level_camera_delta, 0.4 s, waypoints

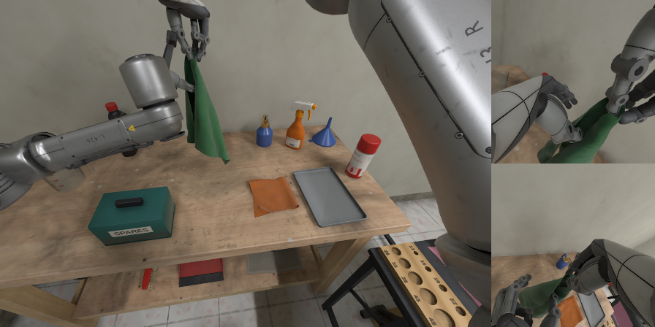R -134 137 561, 1 100 0, 60 0 80, 0, tips 18 45 133, 25 60 135, 7 59 134, -11 47 61. L -181 216 568, 39 50 77, 89 0 -45, 50, tips 13 -18 134, 25 -84 135, 7 -84 136, -11 -44 72. Base. Head -8 42. Camera 734, 0 67 74, 100 0 0

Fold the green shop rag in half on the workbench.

R500500500500500500501t500503499i500498499m500498499r500500500 L500500500500500500501t500500500i500500500r500500499 B500500500
